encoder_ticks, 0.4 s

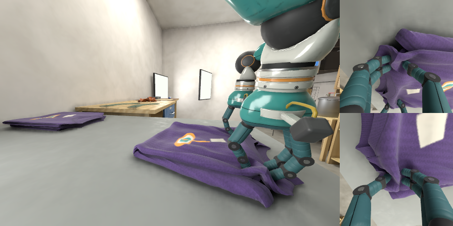R joints 80 110 -70 115 98 -66 -15, 415 -452 29, 5 -1 -100, 75 66 3, 22, tips 0 -20 146, 12 19 147, -12 19 147. L joints 150 -8 -99 80 -70 54 153, 271 -289 30, 13 -15 -98, 76 65 0, 24, tips 0 21 146, 12 -20 146, -12 -19 147. Torso joints 386. Base. Head -28 10. Camera 178 -44 167, 87 -46 -17, -47 -88 0
2964,3304,1251,3356,3159,1295,1880,22,0,-20,146,12,19,147,-12,19,147,3752,1958,919,2957,1257,2658,3793,24,0,21,146,12,-20,146,-12,-19,147,386,0,0,2048,1729,2163

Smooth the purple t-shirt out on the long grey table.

2958,3316,1247,3361,3162,1304,1871,31,0,-25,146,12,24,147,-12,24,147,3759,1949,921,2953,1254,2657,3802,32,0,26,146,12,-24,147,-12,-25,147,386,0,0,2048,1731,2163
